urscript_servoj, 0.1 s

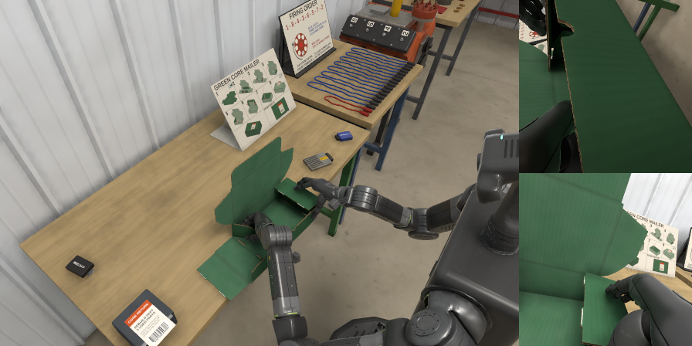R joints 24 15 -33 124 -15 -83 63, 506 -104 876, 45 22 -87, 86 -38 35, 96, tips 15 -12 123, 21 104 125, 4 107 125, -13 107 122, -28 104 102. L joints 45 22 -44 95 28 -62 -42, 597 92 820, 62 28 -74, -31 95 10, 0, tips 15 -37 124, 20 -50 125, 5 -48 124, -12 -44 120, -27 -48 109. Torso joints 248. Base. Camera 152 605 1796, 43 -56 -71, -79 -61 0
servoj([0.4134, 0.2656, -0.5791, 2.1572, -0.2533, -1.4463, 1.0944]) # right
rq_move(0) # right
set_thumb([0.015, -0.012, 0.123]) # right
set_index([0.021, 0.104, 0.125]) # right
set_middle([0.004, 0.107, 0.125]) # right
set_ring([-0.013, 0.107, 0.122]) # right
set_little([-0.028, 0.104, 0.102]) # right
servoj([0.7794, 0.3914, -0.7640, 1.6613, 0.4945, -1.0776, -0.7269]) # left
rq_move(255) # left
set_thumb([0.015, -0.037, 0.124]) # left
set_index([0.020, -0.050, 0.125]) # left
set_middle([0.005, -0.048, 0.124]) # left
set_ring([-0.012, -0.044, 0.120]) # left
set_little([-0.027, -0.048, 0.109]) # left
set_torso([0.248])
set_base([0.000, 0.000, 0.0000])

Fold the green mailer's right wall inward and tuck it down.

servoj([0.4258, 0.2588, -0.6085, 2.1415, -0.2775, -1.4433, 1.0764]) # right
set_thumb([0.016, -0.010, 0.124]) # right
set_index([0.021, 0.107, 0.124]) # right
set_middle([0.004, 0.106, 0.125]) # right
set_little([-0.028, 0.105, 0.102]) # right
servoj([0.7700, 0.3874, -0.7728, 1.6479, 0.5005, -1.0728, -0.7277]) # left
set_thumb([0.021, -0.077, 0.101]) # left
set_index([0.018, -0.026, 0.113]) # left
set_middle([0.005, -0.040, 0.119]) # left
set_ring([-0.011, -0.042, 0.119]) # left
set_little([-0.027, -0.048, 0.108]) # left
set_base([0.000, 0.000, 0.0002])
